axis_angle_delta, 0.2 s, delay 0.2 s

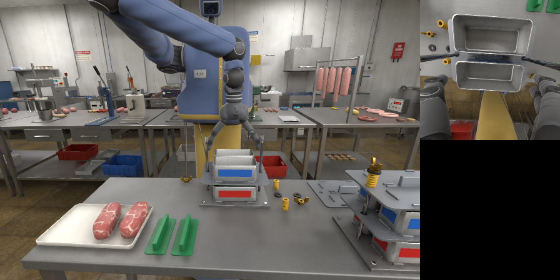R 449 134 193, 0 0 -100, 8 -100 0, 152, tips 0 -99 172, 15 99 173, -15 98 174. Base. Camera 1257 168 485, -94 -15 -31, -15 99 -2

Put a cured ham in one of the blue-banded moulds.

position: -1.5 -6.1 2.9; gripper: 14.6; thumb: 0.0 1.1 0.4; index: 0.0 -2.0 0.5; middle: 0.0 -1.9 0.4
base: 0.0 0.0 0.0
